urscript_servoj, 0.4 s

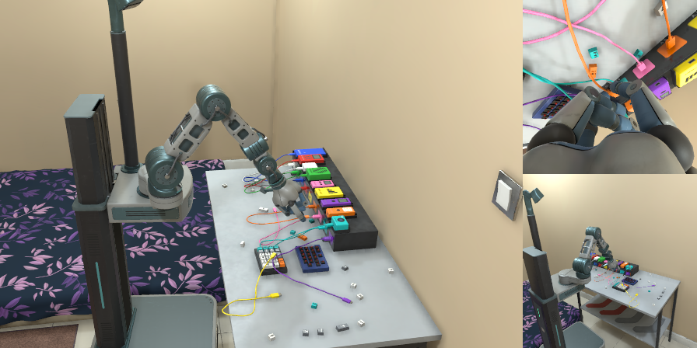R joints 74 -88 31 119 4 -2 6, 575 -67 89, 53 6 -85, 84 10 53, 0, tips 0 21 128, 13 0 160, 0 -19 95, -13 0 160. Torso joints 585. Base. Camera 322 -1707 1115, 6 89 -46, 100 -6 2
servoj([1.2844, -1.5308, 0.5461, 2.0784, 0.0727, -0.0355, 0.1066])
rq_move(255)
set_thumb([0.000, 0.021, 0.128])
set_index([0.013, 0.000, 0.160])
set_middle([0.000, -0.019, 0.095])
set_ring([-0.013, 0.000, 0.160])
set_torso([0.585])
set_base([0.000, 0.000, 0.0000])

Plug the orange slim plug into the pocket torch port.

servoj([1.2515, -1.4579, 0.5455, 1.9969, 0.0354, 0.0434, 0.0443])
set_thumb([0.000, 0.027, 0.122])
set_index([0.001, 0.000, 0.154])
set_middle([0.000, -0.023, 0.098])
set_ring([-0.001, 0.000, 0.154])
set_base([0.000, 0.000, 0.0003])
